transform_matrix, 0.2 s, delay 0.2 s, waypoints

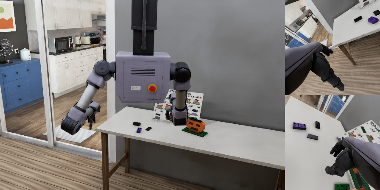R 541 -250 110, 0 -1 -100, 86 50 -1, 43, tips 15 18 124, 23 77 125, 5 76 125, -11 40 65, -27 38 59. L 330 350 148, 0 0 -100, -100 0 0, 96, tips 15 12 123, 26 -105 124, 5 -106 125, -16 -106 122, -40 -102 103. Base. Camera -1423 39 929, 95 -3 -30, -2 -100 2
right matrix: -0.502 0.865 -0.003 0.541 0.865 0.502 -0.012 -0.250 -0.009 -0.009 -1.000 0.110; gripper: 0.043; thumb: 0.015 0.018 0.124; index: 0.023 0.077 0.125; middle: 0.005 0.076 0.125; ring: -0.011 0.040 0.065; little: -0.027 0.038 0.059
left matrix: 0.001 -1.000 0.000 0.330 -1.000 -0.001 0.002 0.350 -0.002 0.000 -1.000 0.148; gripper: 0.096; thumb: 0.015 0.012 0.123; index: 0.026 -0.105 0.124; middle: 0.005 -0.106 0.125; ring: -0.016 -0.106 0.122; little: -0.040 -0.102 0.103
base: 0.000 0.000 0.000

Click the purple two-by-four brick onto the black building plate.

right matrix: -0.855 0.519 -0.004 0.538 0.519 0.855 -0.005 -0.175 0.001 -0.007 -1.000 0.080; gripper: 0.044; thumb: 0.015 0.017 0.124; ring: -0.011 0.040 0.067; little: -0.027 0.038 0.060
left matrix: 0.001 -1.000 0.000 0.330 -1.000 -0.001 0.001 0.350 -0.001 0.000 -1.000 0.148
base: 0.000 0.001 0.000
